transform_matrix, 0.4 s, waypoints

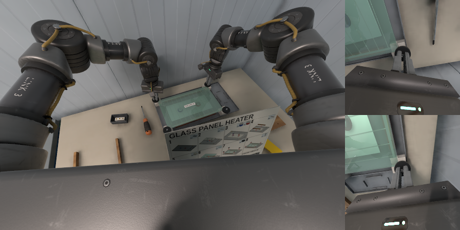R 659 -275 902, 0 0 -100, 94 35 0, 8. L 554 71 903, 0 -1 -100, 17 99 -1, 8. Base. Camera 116 -4 1453, 49 -3 -87, -6 -100 0
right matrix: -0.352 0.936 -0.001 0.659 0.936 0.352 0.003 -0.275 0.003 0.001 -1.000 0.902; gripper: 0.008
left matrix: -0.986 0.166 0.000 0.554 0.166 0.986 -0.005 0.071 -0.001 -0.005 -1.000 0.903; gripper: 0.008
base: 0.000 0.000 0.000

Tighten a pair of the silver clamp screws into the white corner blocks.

right matrix: 0.393 0.920 0.001 0.659 0.920 -0.393 0.002 -0.275 0.002 0.000 -1.000 0.902; gripper: 0.000
left matrix: -0.598 0.802 -0.004 0.554 0.802 0.598 -0.004 0.071 -0.001 -0.006 -1.000 0.903; gripper: 0.000
